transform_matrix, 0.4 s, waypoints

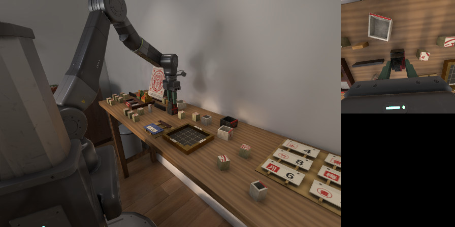R 348 -489 82, 0 0 -100, -97 -25 0, 38. Base. Camera -484 -179 396, 86 -31 -41, -36 -93 -6
matrix: 0.251 -0.968 -0.001 0.348 -0.968 -0.251 0.003 -0.489 -0.004 0.000 -1.000 0.082; gripper: 0.038
base: 0.000 0.000 0.000

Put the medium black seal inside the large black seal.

matrix: 0.250 -0.968 -0.002 0.348 -0.968 -0.250 0.004 -0.489 -0.004 0.001 -1.000 0.050; gripper: 0.000
